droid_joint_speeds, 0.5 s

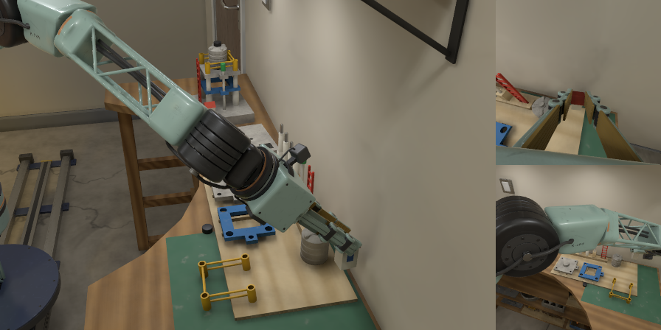R joints 47 62 51 49 49 98, 975 -741 143, 70 9 -71, 12 -99 0, 33. Torso joints 24. Camera 662 -1455 772, 16 84 -53, 98 -19 -1

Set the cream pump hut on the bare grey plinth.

[-0.12, -0.40, 0.70, -0.01, -0.26, -0.06, 0.88, 0.000]
